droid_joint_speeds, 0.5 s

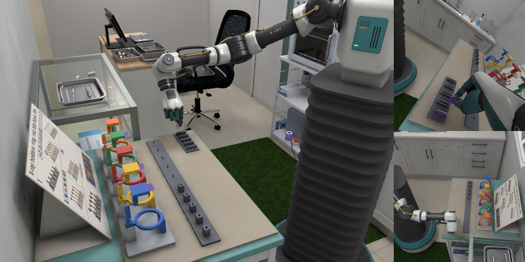R joints 19 57 58 92 -89 -80, 383 -536 89, -6 7 -100, 57 82 3, 0, tips 15 39 124, 18 51 125, 7 45 63, -10 43 56, -22 42 51. Torso joints 448. Base. Camera 1257 236 686, -69 -54 -48, -61 79 -1

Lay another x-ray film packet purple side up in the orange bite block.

[0.04, -0.10, 0.36, -0.54, 0.04, -0.18, 1.00, 0.000, 0.000, 0.000, 0.000, 0.000, 0.000, 0.000, 0.000, 0.000, 0.000, 0.000, 0.000, 0.000, 0.000, 0.000, 0.000, 0.000, 0.000, 0.000]
